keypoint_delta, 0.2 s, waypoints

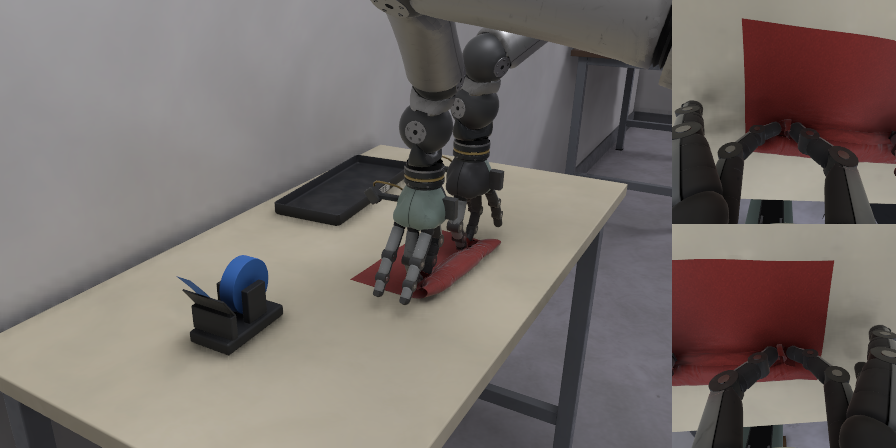R 215 487 1084, -1 100 1, 57 -1 82, 9, tips 0 -16 145, 23 95 136, 0 11 146, -23 90 138. L 125 488 955, 0 100 0, 56 0 83, 8, tips 0 15 145, 23 -92 138, 0 -11 146, -23 -95 136. Base. Camera 510, -1 39 92, 100 2 0

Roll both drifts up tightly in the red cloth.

R502499502483500476516500524t500487500i500508494m500516501r500509493 L497498498519500526483500472t500517500i500491492m500483500r500493493 B500500500
